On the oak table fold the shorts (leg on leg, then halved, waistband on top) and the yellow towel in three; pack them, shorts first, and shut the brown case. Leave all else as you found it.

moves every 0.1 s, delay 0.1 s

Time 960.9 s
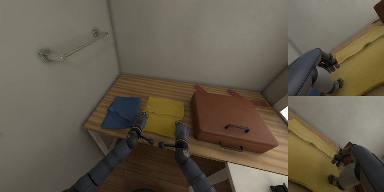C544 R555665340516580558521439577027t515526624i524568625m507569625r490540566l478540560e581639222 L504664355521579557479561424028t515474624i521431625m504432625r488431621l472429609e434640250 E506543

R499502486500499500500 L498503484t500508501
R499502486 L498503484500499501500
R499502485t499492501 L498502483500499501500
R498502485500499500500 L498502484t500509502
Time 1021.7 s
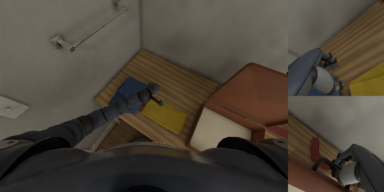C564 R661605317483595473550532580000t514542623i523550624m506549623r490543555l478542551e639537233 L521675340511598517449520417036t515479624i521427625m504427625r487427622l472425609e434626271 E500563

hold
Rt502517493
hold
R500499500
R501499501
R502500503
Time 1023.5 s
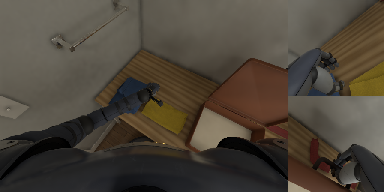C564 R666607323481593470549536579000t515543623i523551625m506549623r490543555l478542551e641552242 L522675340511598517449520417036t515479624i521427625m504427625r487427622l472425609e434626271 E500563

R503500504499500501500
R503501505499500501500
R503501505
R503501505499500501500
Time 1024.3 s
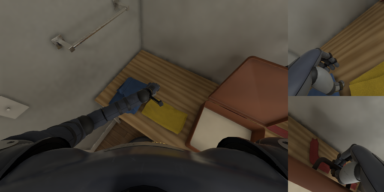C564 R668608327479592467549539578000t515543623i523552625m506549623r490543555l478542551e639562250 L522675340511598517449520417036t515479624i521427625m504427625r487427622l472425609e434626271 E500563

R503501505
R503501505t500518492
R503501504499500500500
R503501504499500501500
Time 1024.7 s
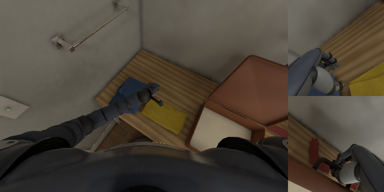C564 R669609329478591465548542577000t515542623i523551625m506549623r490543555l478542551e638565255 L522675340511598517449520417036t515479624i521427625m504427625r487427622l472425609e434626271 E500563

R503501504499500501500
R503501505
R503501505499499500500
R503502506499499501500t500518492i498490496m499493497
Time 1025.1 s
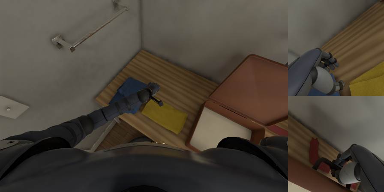C564 R671610331477590463548544576000t515542623i523551625m506549623r490543555l478542551e637567261 L522675340511598517449520417036t515479624i521427625m504427625r487427622l472425609e434626271 E500563

R500499500500500500500
R498499499500500500500
hold
hold
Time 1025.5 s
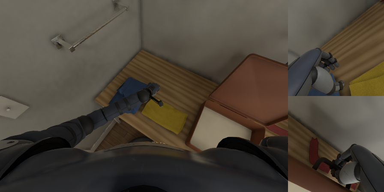C564 R671609331476589462547545576000t515542623i524551625m505548623r490543555l478542551e636567260 L521675340511598517449520417036t515479624i521427625m504427625r487427622l472425609e434626271 E500563

hold
hold
R499498500
hold
hold
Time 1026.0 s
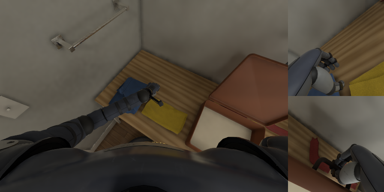C564 R670609331476589462547545576000t515542623i524551625m505548623r490543555l478542551e636567261 L521675340511598517449520417036t515479624i521427625m504427625r487427622l472425609e434626271 E500563

hold
R499498500
Rt499518492i498491496m500494496
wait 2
R499499501499500501500t499516492i498493497m499495497
R498502501498500501500t500507497i499497499m499498499
R498502501498500501500t500498500i499500500m499501501
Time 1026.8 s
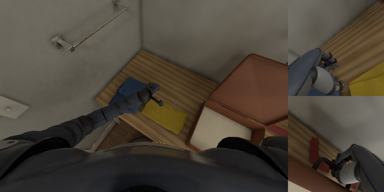C564 R671609331475589461547546575000t515543622i525552625m506548623r490543555l478542551e636567262 L521675340511598517449520417036t515479624i521427625m504427625r487427622l472425609e434626271 E500563

R499501501498499501500t501497500i500501500m500503501
R500500501498499501500t501496500i500502500m500504500
R500500501t500499500i500501500m500502500
R500501500498500501500t500497500i500504500m500503500
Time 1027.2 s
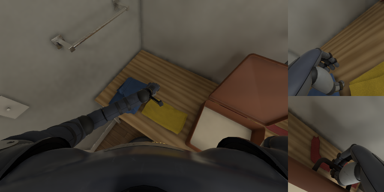C564 R671610332474587459546549574000t516539623i524553625m505551624r490543555l478542551e635567265 L522675340511598517449520417036t515479624i521427625m504427625r487427622l472425609e434626271 E500563

R501500500t500490501i500511500m501512501r500499502l500499501
R502498502t500491501m501512501r500498506l501498505
R503494505499500500500t499495501i500505500m501507501r500499504l500498504
R505489508t499496501i500503500m500504500r500499506l501499506
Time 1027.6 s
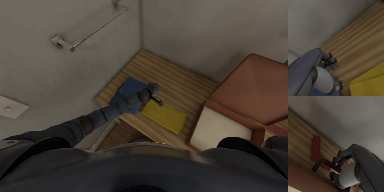C564 R671609332473586457546550573017t516531623i524563625m506562625r490541559l478540554e633567269 L522675340511598517449520417036t515479624i521427625m504427625r487427622l472425609e434626271 E500563

R506483511499500501500i500503500m500503500r500499505
R504477509500500500500r500499505l501499504
R500473505501499499500t500498500i500502500m500502500r500500502l500500502
R496470498504499497500r500500501l500500501
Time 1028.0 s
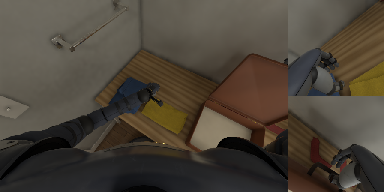C564 R673602336473586457545551573023t515528624i524566625m506566625r490540565l479539559e631561276 L522675340511598517449520417036t515479624i521427625m504427625r487427622l472425609e434626270 E500563

R493468492507499495500i500501500m500502500
R490469488508499495500
R487472488508498496500t500499500i500502500
R485479489508498496500
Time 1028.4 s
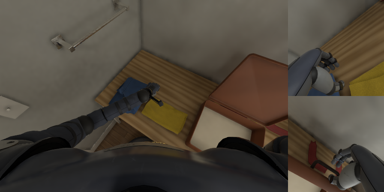C564 R670589334480591465547540578026t515527624i524567625m506568625r490540566l479539559e636561263 L522675340511598517449520417036t515479624i521427625m504427625r487427622l472425609e434626271 E500563

R483485489508497496500t500498500m500501500
R481488487509496496500
R479490486509496496500i499501500m500501500
R475491485509496497500e502451449
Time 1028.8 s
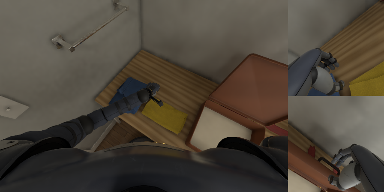C564 R663583329488596476545527585029t515525624i524568625m506569625r490540566l479539559e641552243 L522675340511598517449520417036t515479624i521427625m504427625r487427622l472425609e434626270 E500563

R473493485508496497500t500499500m500501500
R474495485508496497500
R477497487507497498500
R483499491505498499500
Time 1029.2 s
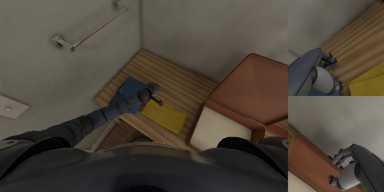C564 R653580323495599486541515590030t515524624i523569625m506570625r490540566l479539559e639535227 L522675340511598517449520417036t515479624i521427625m504427625r487427622l472425609e434626271 E500563

R490500494503498500500
R496500497
hold
R500500501500500500500
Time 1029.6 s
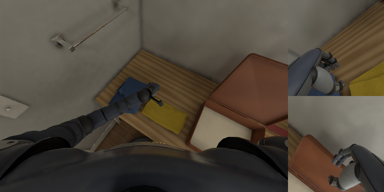C564 R649580321495599490539511591030t515524624i523569625m506570625r490540566l479539559e637532223 L522675340511598517449520417036t515479624i521427625m504427625r487427622l472425609e434626271 E500563

hold
B500500501
B500500509
B500500525
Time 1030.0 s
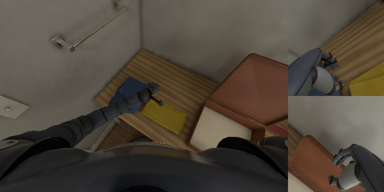C564 R649580321496599490539511591030t515524624i523569625m506570625r490540566l479539559e638533224 L522675340511598517449520417036t515479624i521427625m504427625r487427622l472425609e434626270 E500563

R499500501 L499500500 B500500542
R497500502 B500500556
R496499503 L497501501 B500500565
B500500568
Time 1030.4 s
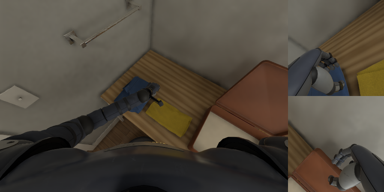C564 R649580321495599490539511591030t515524624i523569625m506570625r490540566l479539559e637533227 L521675340511598517449520417036t515479624i521427625m504427625r487427622l472425609e432626269 E500563

L499500500 B500500565
B500500557
R501500498 B500500545
R501500498 B500500528
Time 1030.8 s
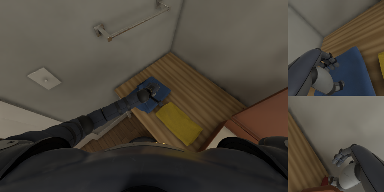C564 R648580321496599490539511591030t515524624i523569625m506570625r490540566l479539559e638533225 L521675340511598517449520417036t515479624i521427625m504427625r487427622l472425609e433626270 E500563

R501500498 L501499500 B500500511
R502500498 L502499499
R502500498
hold
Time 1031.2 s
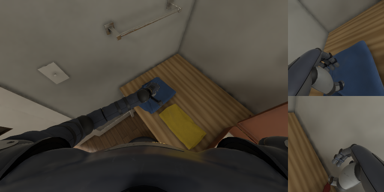C564 R649580321496599490539511591030t515524624i523569625m506570625r490540566l479539559e638532223 L522675340511598517449520417036t515479624i521427625m504427625r487427622l472425609e434626271 E500563

hold
hold
R496502501500499500500 L499500500500499500500
R493505502501498500500i500501500m500501500 L499500499500498500500
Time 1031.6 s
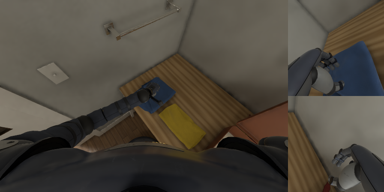C564 R649580321496599490539511591030t515524624i523569625m506570625r490540566l479539559e638532223 L522675340511598517449520417036t515479624i521427625m504427625r487427622l472425609e434626270 E500563

R486511504501495501500 L500500498500496499500
R480516505501493501500t500499500 L499500498499494499500
R474520507502492501500 L498500498499492499500
R472523508503491501500 L498500498499491500500
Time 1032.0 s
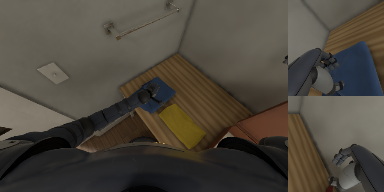C564 R642585323495599491532510594032t514524624i523570625m506571625r490540566l479539559e638534224 L521675340511598517455520413036t515479624i521427625m504427625r487427622l472425609e436628268 E500563

R470524509503490501500 L499500497499491500500
R470524509503490501500t501499500i500501500 L499499497500491499500l500499500
R471525509502490501500 L499500496500490499500
R472525508502490501500m500501500 L499500496499490499500
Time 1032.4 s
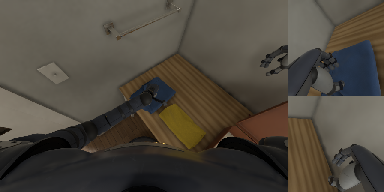C564 R629596327495600494518506598033t515523624i523571625m506571625r490540566l479539559e639537227 L520675338509598518467520408036t515479624i521427625m504427625r487427622l472425609e440630263 E500563

R472526508503490501500 L500500496499491499500
R472526509503490501500 L500501496499491499500
R472526509502490501500 L500500495499491499500
R473526509502490501500t500499500i500501500 L500500495499491500500
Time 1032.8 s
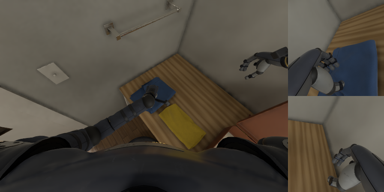C564 R617607330494600497503503600034t515523624i523571625m506571625r490540566l479539559e640542233 L521675337509598517481519404036t515479624i521427625m504427625r487427622l472425609e445632259 E500563

R473526509503490501500 L501500495500491500500
R473526508503490501500m500501500 L501500495500491499500t500501500
R474527508503490501500 L500501495499491499500
R474527508503490501500t500499500 L500501495499490499500e510501495
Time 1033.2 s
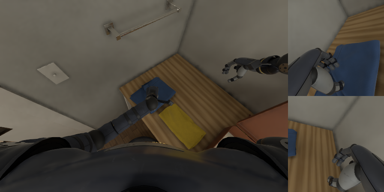C564 R606618334493600499488500599035t515522624i523572625m506572625r490540566l479539559e641550239 L521675334508598518494518402037t515479624i521427625m504427625r487427622l472425609e449633255 E500563

R474527509503490501500 L501501495499490499500e508500498
R474527509502490502500 L501500494499491499500e507500499
R475528509502490502500 L501500494499491500500e507499500
R475528509502489501500i500501500 L501501494499491500500i500499500m500499500e507499501
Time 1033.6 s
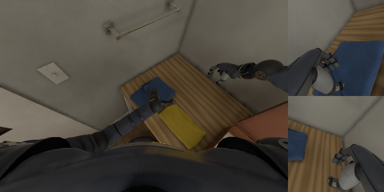C564 R595630338491600502473496596036t515521624i523572625m506572625r490540566l479539559e640560247 L521675332506598517508517402037t515479624i521427625m504427625r487427622l472425609e452633254 E500563

R475528508501489501500 L502500495499491499500e507499502
R475528509501489502500 L501501495499491499500e507499501
R475529509501489502500 L501501494499491499500e508499502
R475529509501489501500t500499500m500501500 L502501494499491499500e508499502
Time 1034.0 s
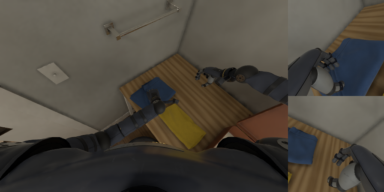C564 R584642342488599501458494590037t515521624i523573625m506572625r490540566l479539559e637572254 L521676330505598517522515404038t515479624i521426626m504426625r487427622l472425609e455632255 E500563

R475529509501489501500 L502500494499491499500e508498502
R477529509501489501500 L502500494499491500500e508498503
R478530509501489502500 L502501494499491500500e508498503
R480529508501490502500 L502501495499491499500e507498505
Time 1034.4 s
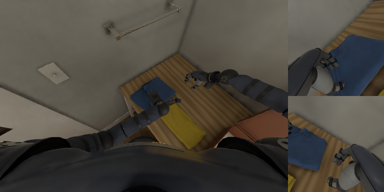C564 R574655345487599500444492582038t515520624i523573625m506573625r490540566l479539559e631583262 L522676327504599516535514407038t515479624i521426626m504426625r487427622l472425609e459632256 E500563

R487518505501494501500 L501500497e498496516
L500500499500498500500e489493528
Le486489535
Le488487536
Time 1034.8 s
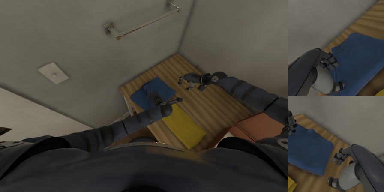C564 R569661347485599500438490578038t515520624i523573625m506573625r490540566l479539559e628587265 L523676326504599516541513410038t515479624i521426626m504426625r487427622l472425609e456629266 E500563

Le490485536
Le493483535
R500500500i500501500 Lr500499500l500499500e495481533
R495508502500497500500 L501501498499498500500e501486522
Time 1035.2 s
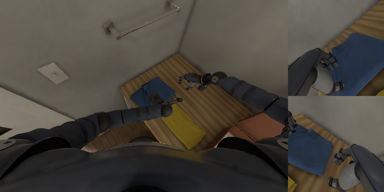C564 R569661347485599500438490578038t515520624i523573625m506573625r490540566l479539559e628587265 L523676326504599517541514410038t515479624i521426626m504426625r487427622l472425609e452622280 E500563

R488521506500492501500 L501503495499494499500e507495506
R483531508501491501500 L502506493499492499500
R483534509501493501500 L503510493499491499500
R486533508500495500500 L504512493500491499500
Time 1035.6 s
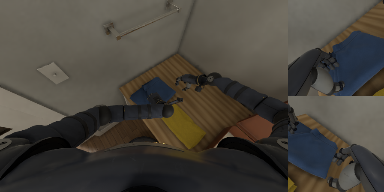C564 R564671350484599499431489571038t515520624i523574625m506573625r490540566l479539559e621596270 L523678324503599516549512414038t515479624i521426626m504426625r487426622l472424609e456621280 E500563

R489529506500496500500 L504512492500492499500
R492522505500497500500 L502509494500494499500
R494515503501498499500 L501506496500496499500
R497508502 L501503498
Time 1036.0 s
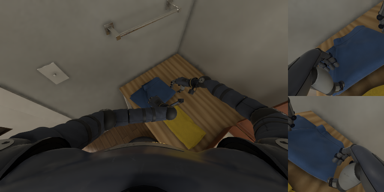C564 R560682352483599498427489567038t515520624i523574625m506573625r490540566l479539559e613603273 L524683321503599516558511419038t515479624i521426626m504426625r487426622l472424609e460623277 E500563

hold
R500500500500500500500
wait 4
L499500501
hold
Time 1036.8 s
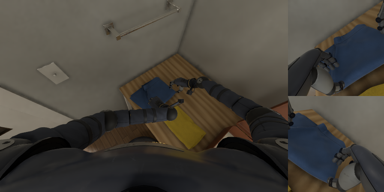C564 R559683352484599499426489567038t515520624i523574625m506573625r490540566l479539559e612603273 L525683321503599516559511420038t515479624i521426626m504426625r487426622l472424609e461623276 E500563

hold
Rt500499500m500501500 Lt500501500
R499501499 L499501499500501500500i500499500m500499500
R499503499 L499504499500502501500
R499505498501500500500 L500505498500504501500
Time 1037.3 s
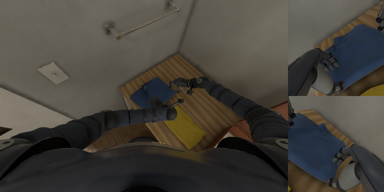C564 R559684352484599499426489567039t515520624i523574625m506574625r490540566l479539559e612604273 L525684321503599516558511419039t515480624i521426626m504426625r487426622l472424609e460623276 E500563

R500505498t500499500i500501500 L500505498500504501500t500501500r500499500l500499500
R500506498 L500506498500504501500
R500505499501500500500 L500506498500504501500
R500506498 L499506498500504501500
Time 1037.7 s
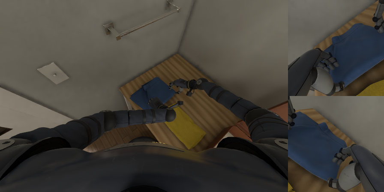C564 R559686352484599499426489567041t515519624i523575625m506574625r490540566l479539559e611605272 L525686321502599516553512416040t515481624i521426626m504425625r487425622l472423609e460623276 E500563

R499505498501500500500m500501500 L499506499500504501500i500499500m500499500l500499500
R499506498501500500500 L500506499500504501500
R500506498501500500500 L500505498500504500500
R500506498501500500500t500499500i500501500 L500505498500505500500t500501500r500499500
